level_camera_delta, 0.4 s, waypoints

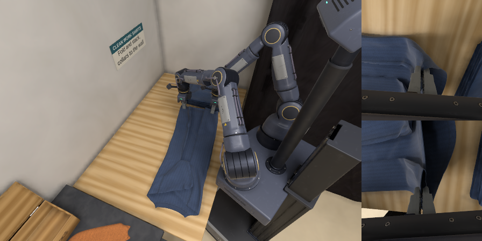R 156 835 831, -14 99 -8, 29 12 95, 3. L -16 835 881, 0 100 -2, 29 2 96, 4. Base. Camera 980, -3 74 67, 100 5 0

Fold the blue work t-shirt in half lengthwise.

R489457467504501500497 L489456467498500506496 B500500500
